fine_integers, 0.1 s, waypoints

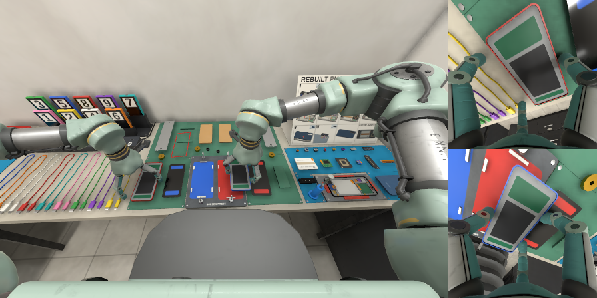R 411 -75 54, 0 0 -100, 4 -100 0, 78, tips 0 -59 147, 35 22 146, -35 22 146. L 395 317 18, -1 0 -100, 4 -100 0, 131, tips 0 73 146, 64 -37 147, -64 -37 147. Base. Head 0 48. Camera 104 1 517, 67 0 -75, 0 -100 0
41067,-7466,5382,31379,557,12,7833,0,-5886,14652,3501,2249,14642,-3491,2154,14642,39537,31711,1817,31401,578,-87,13079,0,7342,14648,6356,-3671,14696,-6353,-3670,14697,0,0,0,-5,8371

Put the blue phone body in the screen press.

40357,5283,5592,31392,569,-26,6354,0,-4647,14651,3392,1456,14542,-3140,1200,14522,39539,31652,1854,31429,564,-44,13129,0,7357,14643,6399,-3683,14644,-6396,-3682,14645,33,30,4,74,8339
